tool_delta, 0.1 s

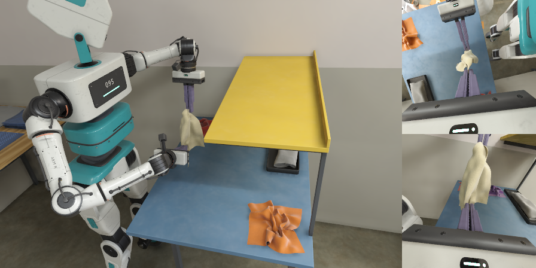R -134 690 1022, 26 37 89, 96 0 -28, 3. L -96 551 1116, -6 99 -16, -93 0 37, 3. Base. Camera 841, -4 52 85, 100 9 0

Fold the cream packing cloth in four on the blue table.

R500500500500500500497 L523503473501504491497 B500500500
